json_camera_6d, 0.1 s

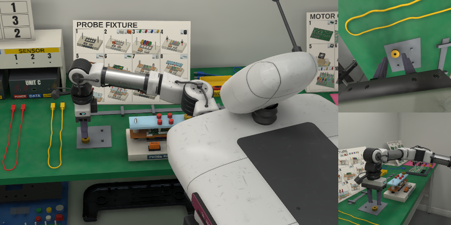R -275 56 1837, -3 80 59, -12 -59 80, 38. Camera 1205, 3 -80 -60
{"arm": {"position": [-0.275, 0.056, 1.837], "rotation": [-0.992, 0.049, -0.118, -0.124, -0.593, 0.796], "gripper": 0.038}}

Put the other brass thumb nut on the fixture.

{"arm": {"position": [-0.275, 0.068, 1.846], "rotation": [-0.992, 0.047, -0.118, -0.123, -0.594, 0.795], "gripper": 0.038}}
